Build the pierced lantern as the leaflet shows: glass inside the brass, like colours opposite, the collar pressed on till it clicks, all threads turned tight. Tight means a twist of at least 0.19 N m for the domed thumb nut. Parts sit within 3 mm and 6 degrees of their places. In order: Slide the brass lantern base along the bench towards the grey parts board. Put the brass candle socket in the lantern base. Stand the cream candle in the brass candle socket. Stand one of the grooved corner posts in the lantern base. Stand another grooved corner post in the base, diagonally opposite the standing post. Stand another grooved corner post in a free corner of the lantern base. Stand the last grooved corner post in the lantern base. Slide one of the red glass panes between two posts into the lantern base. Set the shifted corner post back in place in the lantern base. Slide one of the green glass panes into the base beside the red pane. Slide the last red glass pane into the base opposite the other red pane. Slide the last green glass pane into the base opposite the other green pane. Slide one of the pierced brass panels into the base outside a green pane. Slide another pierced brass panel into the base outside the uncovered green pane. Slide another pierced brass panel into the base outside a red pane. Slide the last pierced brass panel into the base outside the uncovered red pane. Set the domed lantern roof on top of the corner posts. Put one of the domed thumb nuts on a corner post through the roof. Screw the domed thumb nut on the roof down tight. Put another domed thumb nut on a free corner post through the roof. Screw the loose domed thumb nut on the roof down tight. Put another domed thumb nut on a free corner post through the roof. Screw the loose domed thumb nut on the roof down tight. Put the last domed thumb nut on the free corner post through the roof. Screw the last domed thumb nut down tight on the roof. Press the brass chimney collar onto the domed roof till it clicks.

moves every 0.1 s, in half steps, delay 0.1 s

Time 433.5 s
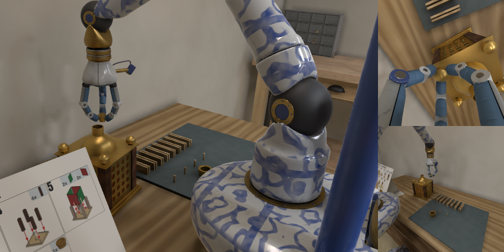C523 R441585458501600500525500403019t500483646i516508646m485509646e511489438

R486522496498484501500
R497520500500496500500
hold
R502500499501500502500
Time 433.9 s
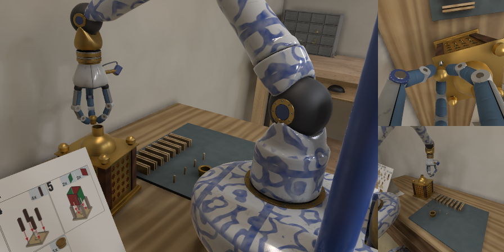C523 R438588457501600500538500407019t500483646i516508646m485509646e510492439

hold
hold
hold
R500502500
R500508500
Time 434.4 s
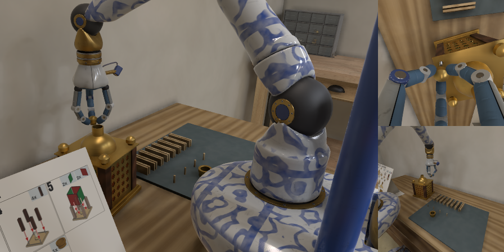C523 R438588457500600500537500407019t500483646i516508646m485509646e510491439

R500510500
R500510500
R500510500
R500510500
